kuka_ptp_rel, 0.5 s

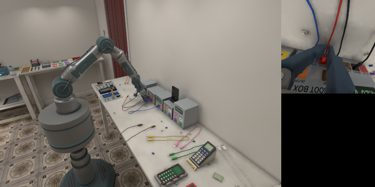R joints 3 49 102 28 8 -26, 666 -15 24, 36 5 -93, 4 100 7, 9. Torso joints 224. Base. Camera 33 -1132 776, 41 78 -47, 87 -49 -5

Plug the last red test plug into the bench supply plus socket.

PTP_REL {A1 -0.18, A2 -5.78, A3 6.95, A4 8.42, A5 -0.69, A6 -8.85}
GRIP(9.6)
SET_base({forward 0.9, left 0.0, turn_left -0.02})
